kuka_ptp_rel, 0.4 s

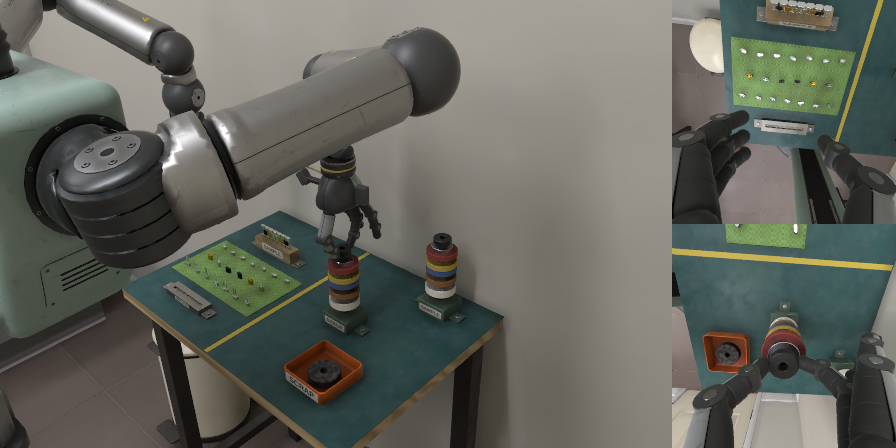R joints 103 22 -110 99 -73 9 160, 519 -93 922, 0 -1 -100, 99 11 0, 27, tips 0 -24 145, 23 87 142, 0 21 146, -23 77 145. L joints 118 41 -126 125 -65 8 -101, 435 208 935, -1 0 -100, 0 -100 0, 74, tips 0 46 145, 23 -46 146, 0 -45 147, -23 -45 146. Torso joints 732. Base. Camera -189 -775 1530, 62 61 -50, 68 -73 -5

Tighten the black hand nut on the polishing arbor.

R: PTP_REL {A1 0.12, A2 -0.13, A3 -0.15, A4 -0.13, A5 0.09, A6 0.11, A7 -1.54}
R: GRIP(29.0)
R: SET_thumb({thumb_x 0.0, thumb_y -15.7, thumb_z 5.1})
R: SET_index({index_x 0.0, index_y -0.7, index_z 1.0})
R: SET_middle({middle_x 0.0, middle_y 22.1, middle_z 8.0})
L: GRIP(74.2)
